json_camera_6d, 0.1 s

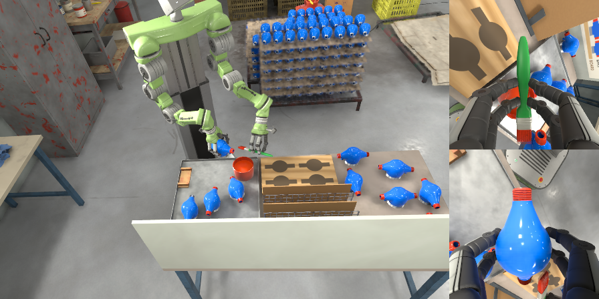R -21 -11 1712, 33 58 74, 48 -78 40, 69, tips 18 -43 146, 18 42 146, -18 42 146, -18 -43 146. L 174 9 1627, -9 97 23, -61 13 -79, 12, tips 18 12 146, 18 -16 146, -18 -11 145, -18 11 145. Base. Camera 1396, -12 -68 -73
{"right": {"position": [-0.021, -0.011, 1.712], "rotation": [-0.812, -0.226, 0.539, 0.482, -0.780, 0.399], "gripper": 0.069, "thumb": [0.018, -0.043, 0.146], "index": [0.018, 0.042, 0.146], "middle": [-0.018, 0.042, 0.146], "ring": [-0.018, -0.043, 0.146]}, "left": {"position": [0.174, 0.009, 1.627], "rotation": [0.791, 0.210, -0.575, -0.605, 0.130, -0.785], "gripper": 0.012, "thumb": [0.018, 0.012, 0.146], "index": [0.018, -0.016, 0.146], "middle": [-0.018, -0.011, 0.145], "ring": [-0.018, 0.011, 0.145]}, "base": [0.000, 0.000, 0.000]}

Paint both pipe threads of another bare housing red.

{"right": {"position": [-0.023, -0.019, 1.703], "rotation": [-0.814, -0.223, 0.536, 0.480, -0.779, 0.405], "gripper": 0.054, "thumb": [0.018, -0.009, 0.138], "index": [0.024, -0.012, 0.125], "middle": [-0.012, -0.011, 0.125], "ring": [-0.012, 0.010, 0.125]}, "left": {"position": [0.182, 0.015, 1.619], "rotation": [0.791, 0.210, -0.575, -0.605, 0.130, -0.785], "gripper": 0.000, "thumb": [0.018, -0.020, 0.126], "index": [0.017, 0.030, 0.114], "middle": [-0.018, 0.032, 0.112], "ring": [-0.018, -0.032, 0.114]}, "base": [0.000, 0.000, 0.000]}
